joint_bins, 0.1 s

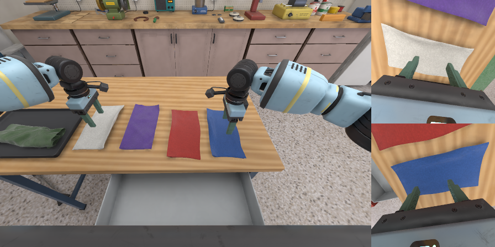R joints 105 32 -86 88 83 -91 -33, 543 -166 931, -1 -1 -100, 100 -1 -1, 70. L joints 113 48 -99 74 93 -82 -64, 581 369 927, -1 0 -100, -100 1 1, 69. Torso joints 444. Base. Head 0 49. Camera 171 0 1355, 66 0 -75, 0 -100 0

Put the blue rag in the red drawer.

127 126 128 121 128 129 123 166 126 126 128 121 128 129 124 160 128 128 128 128 128 128
